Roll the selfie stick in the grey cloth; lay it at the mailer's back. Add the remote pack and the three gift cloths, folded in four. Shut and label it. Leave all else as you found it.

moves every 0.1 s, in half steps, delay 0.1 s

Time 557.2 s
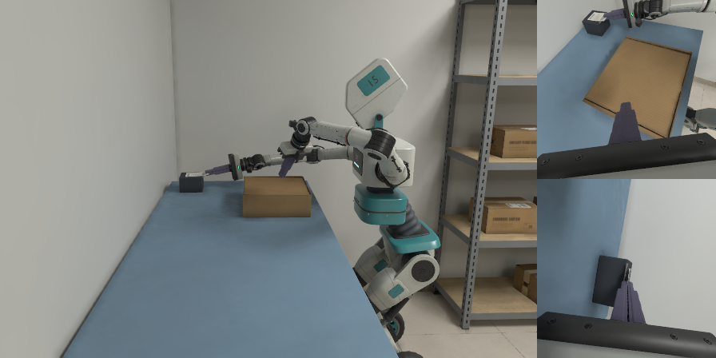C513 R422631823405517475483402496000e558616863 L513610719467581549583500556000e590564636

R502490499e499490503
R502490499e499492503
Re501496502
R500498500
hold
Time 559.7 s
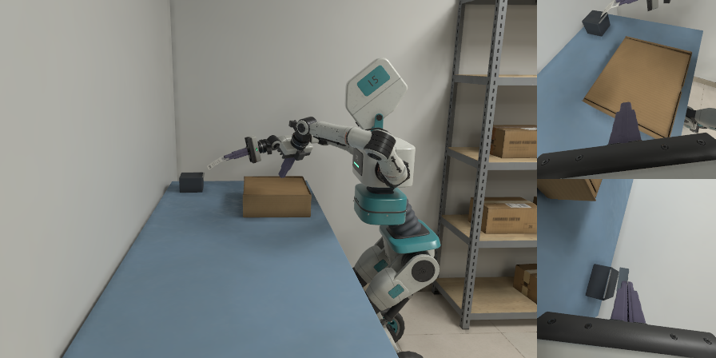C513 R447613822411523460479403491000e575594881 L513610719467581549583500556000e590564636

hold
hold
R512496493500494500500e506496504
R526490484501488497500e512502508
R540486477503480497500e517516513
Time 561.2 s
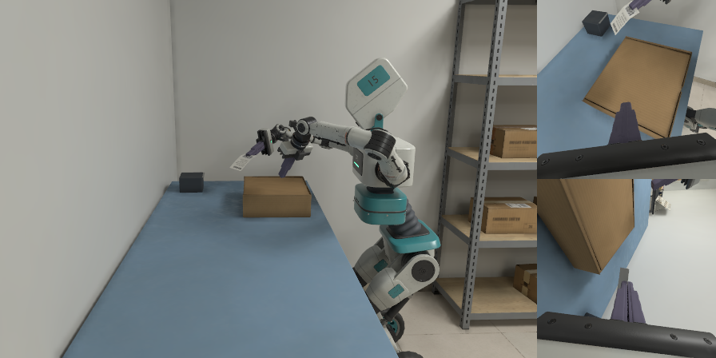C513 R478606798451533420483406471000e578600883 L513610719467581549583500556000e590564636

R547498449502472499500
R546498447501470497500
R545498447503470497500
R543500448504470499500e473492478 Le500500500
R541500449504470499500
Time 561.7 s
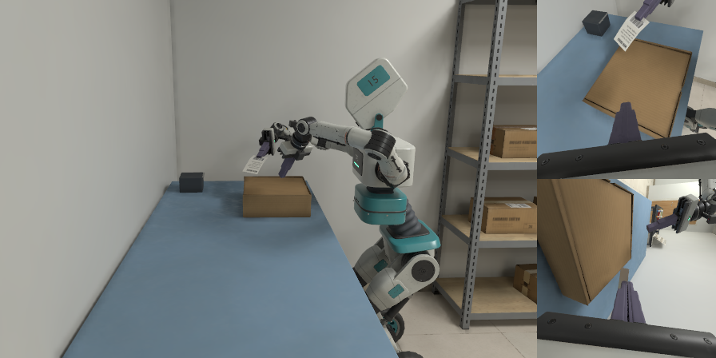C513 R491605783475536410491407465000e571600879 L513610719467581549583500556000e590564636

R539500449504472499500
R537502450502472499500
R536508453502470499500
R534510453503470501500
R531512452503472501500
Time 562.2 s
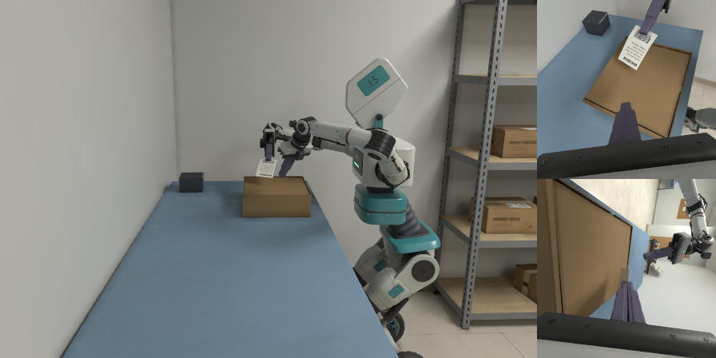C513 R501607769501539408501408461000e562600870 L513610719467581548583500556000e590564636

R530514455502474499500
R525512463502478499500
R516508475502484499500
R508504488502492499500
hold
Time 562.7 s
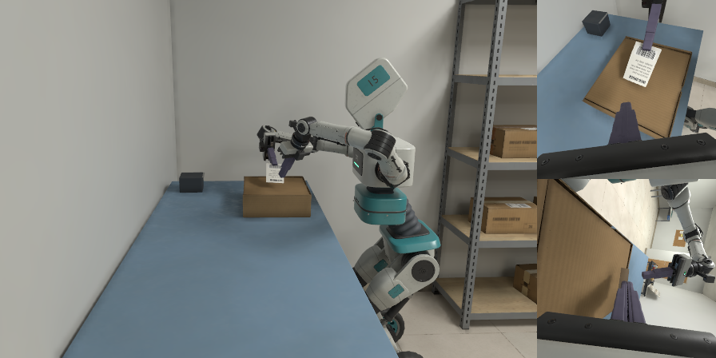C513 R507609761518541410507409460000e555601862 L513610719467581548583500556000e590564636

R500500500
hold
hold
R498506501
R498512501499500498500
R498518501500500494500
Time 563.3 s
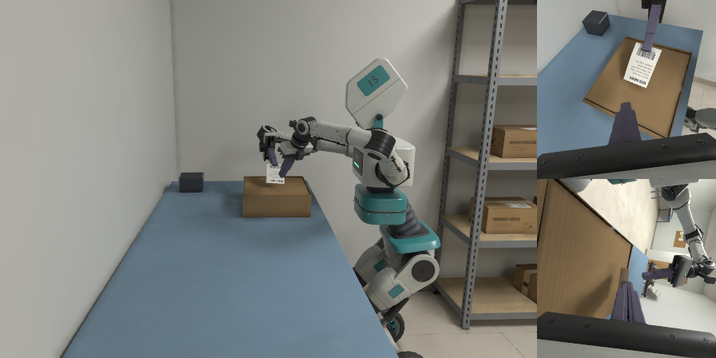C513 R507610761518541410507409460000e555602862 L513610719467581549583500556000e590564636

R500522500501500491500
R500524500e500506500
R501522502e501500504
R500518504e501504502
R500516504
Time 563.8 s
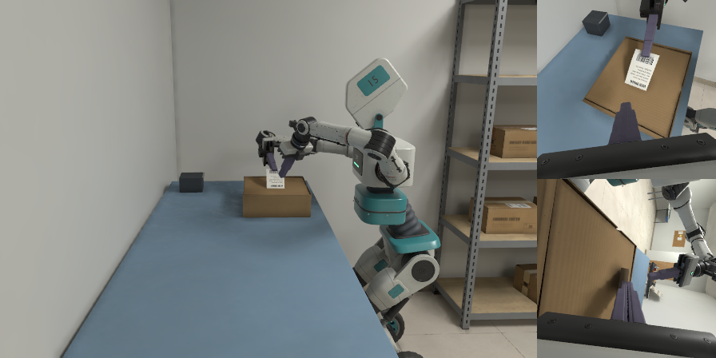C513 R507616761520540411503409460000e555604862 L513610719467581549583500556000e590564636

R500516506
R500516506
R498516507
R499514509
R499514509
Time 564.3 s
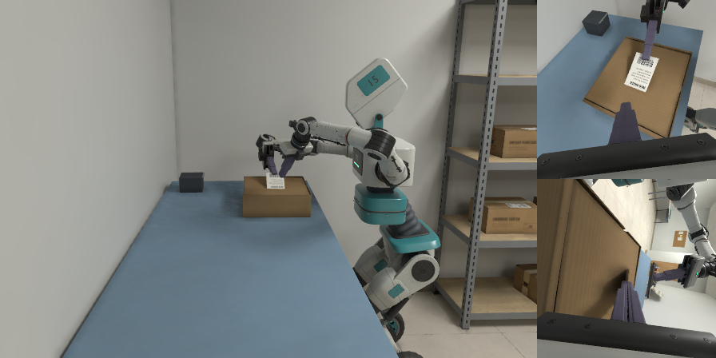C513 R507620763520540411503408460000e556606863 L513610719467581549583500556000e590564636

R500514506
R500514504
R500512504
R500512504
R499512503
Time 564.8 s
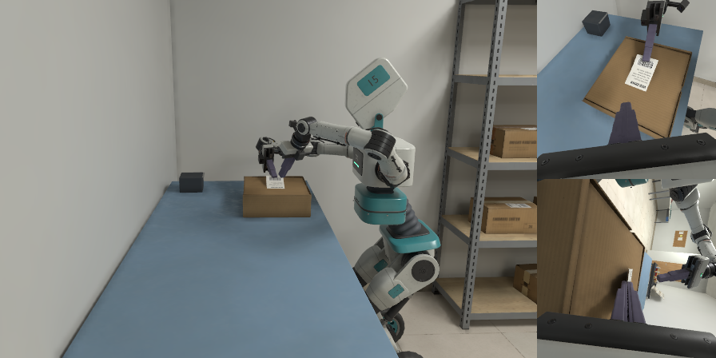C513 R507624764520540410503408460000e557608864 L513610719467581549583500556000e590564636

R501510502
R500506500
R500504500
hold
hold
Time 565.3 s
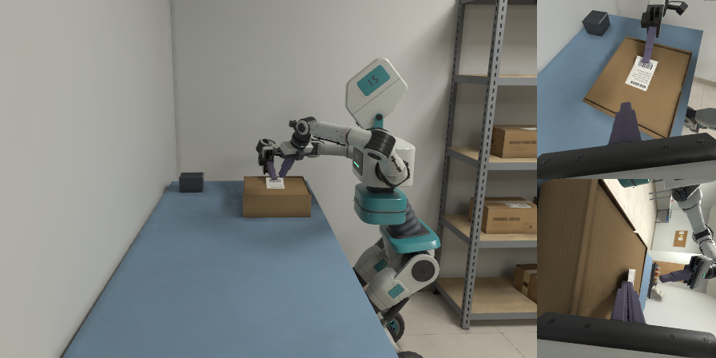C513 R507626765520540411503408460000e557608864 L513610719467581549583500556000e590564636

hold
L497502510495504498500
L495506521490510497508
L491510533487516494500
L489512540485520493511
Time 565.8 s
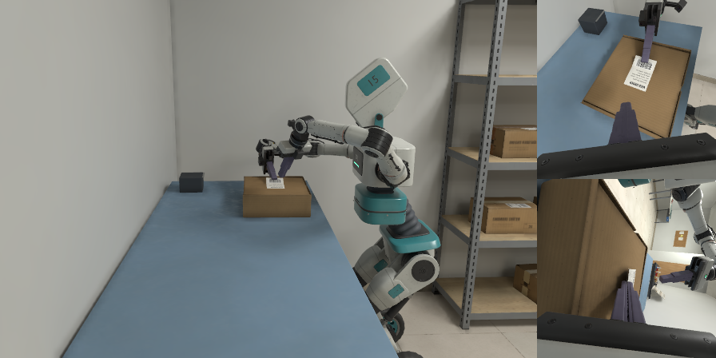C513 R507626765520540411503409460000e557608864 L512611722471584546585501552000e585561642

L490514542482522492500
L491516540480522492516
L492516537481522494500
L492516535483522494504
L493518534482522492500
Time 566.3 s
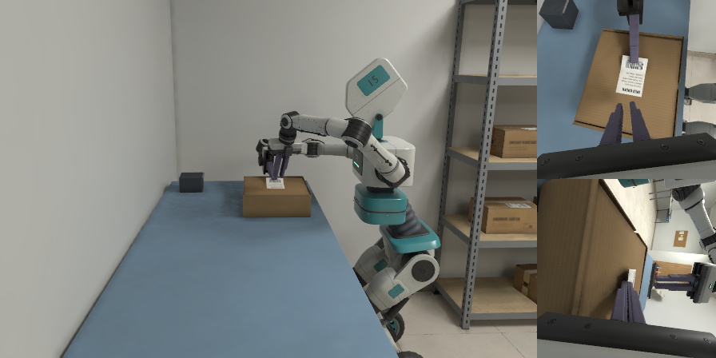C513 R507626765520540411503409460000e557608864 L509615734486593535595502532020e570557659

L495520532482520492500
L496520529483518495500e470494564
L496520529484518497500
L496522529487516499500
L494524530487512499503
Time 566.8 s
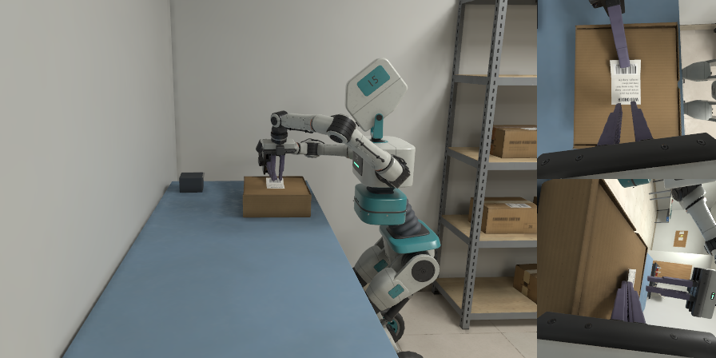C513 R507626765520540411503409460000e557609864 L508621742497598520599500514020e562556676

L496524523487512499500
L497524516489512500500
L498522507492508501500
L499518503
L500512500
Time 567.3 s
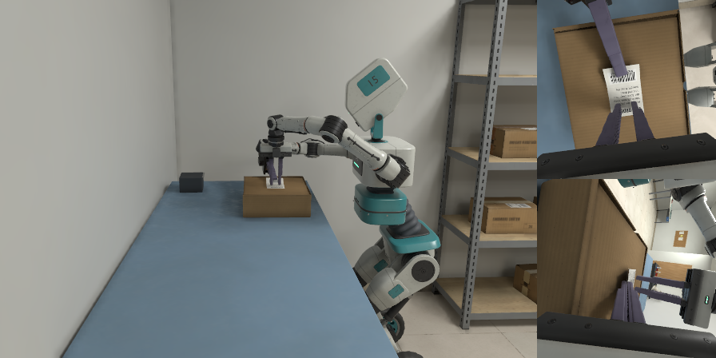C513 R507626765520540411503409460000e557609864 L507627747499599510600500504023e558558684

L499508498
hold
L500502500
hold
hold
L500502500
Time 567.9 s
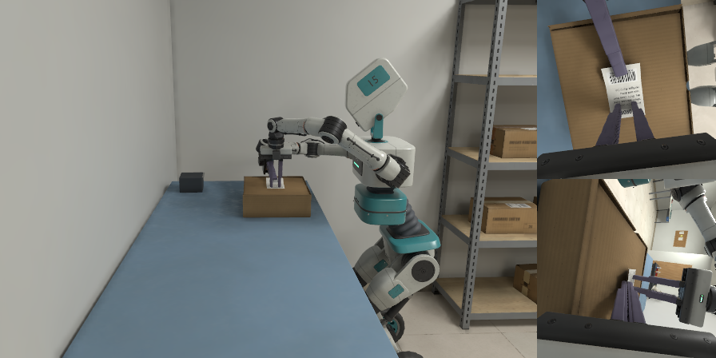C513 R507626765520540411503409460000e557609864 L507629747499599511600500504023e558559684

L500504500
L500506500
hold
R500500500 L500508500
L500510500
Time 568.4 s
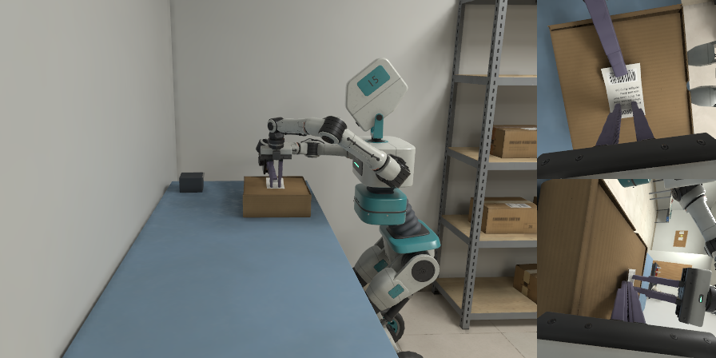C513 R507626765520540411503409460000e557609864 L507629747499599511600501504023e558559684

hold
hold
R500498500499500498510
R499496498499500498514
R499494498
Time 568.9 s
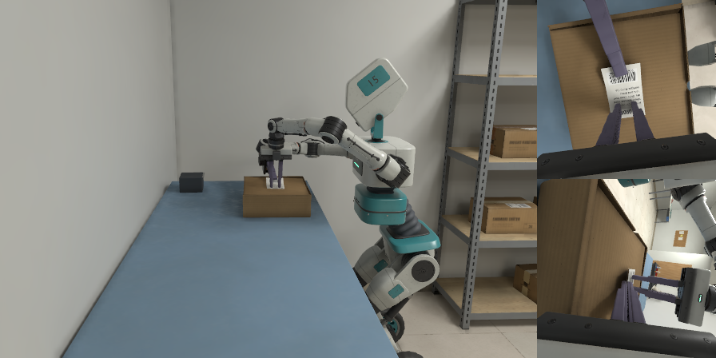C513 R507626765520540410503408460000e557609864 L507629747499599511600501504023e558559684

R500494496
R499496498
hold
R496498508
R497494514
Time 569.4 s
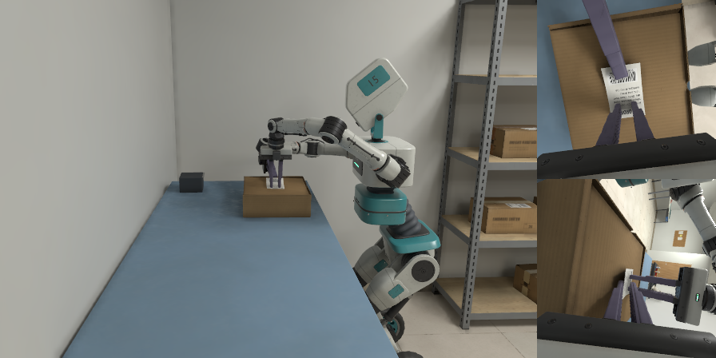C513 R507624764520540410503408460014e557608864 L507629747499599511600501504023e558559684

R494490519
R494490524
R493488526
R492486531500500500503e505482509
R492486531502502499500e505482509
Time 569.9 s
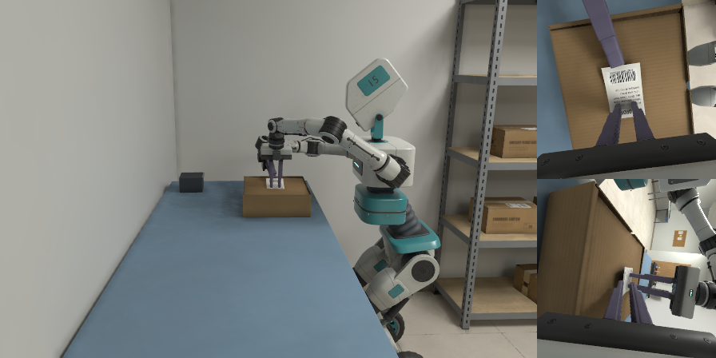C513 R505621771520540410503408460014e558606865 L507629747499599511600501504023e558559684

R494488530505506496508
R493484539509512495500
R491482550511516494513
R490480555510516492500
R492480554512516491505
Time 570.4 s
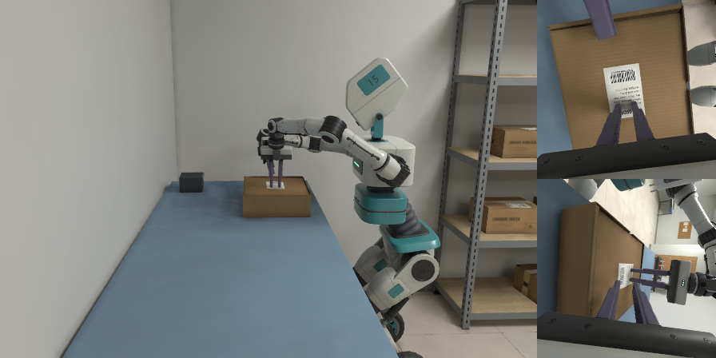C513 R503617782513545411495411454027e563601871 L507629747499599511600501504023e558558684

R492482552512518491500
R493482550509520490504
R492482548506524487500
R494482547505526485504
R496484546505526485500
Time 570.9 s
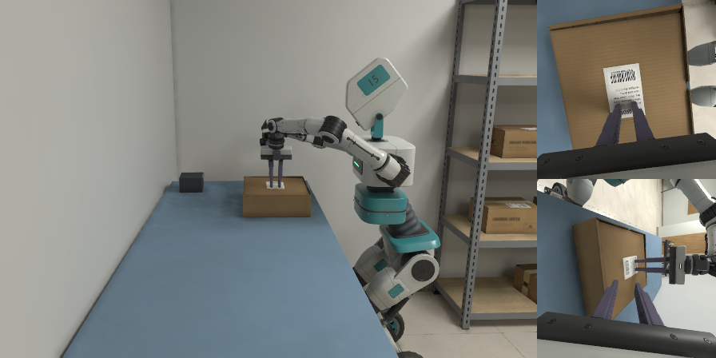C513 R501611796500552414476417450040e571597878 L507629747499599511600501504023e558558684

R496484546506526487504
R495484544506528487500
R497486544507528485504e532480518
R499486543507526485500
R500486540505526485500
